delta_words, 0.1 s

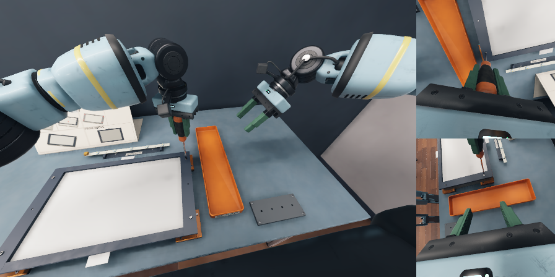R 119 277 361, -64 76 -11, -18 -1 98, 62. L -86 296 333, 1 100 1, -96 0 29, 29. Base. Head -10 45. Camera 491, 0 70 71, 100 0 0

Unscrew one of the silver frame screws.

R right 0 L left 2 down 3 tipnear 1 ccw 29 close 29 B500500500
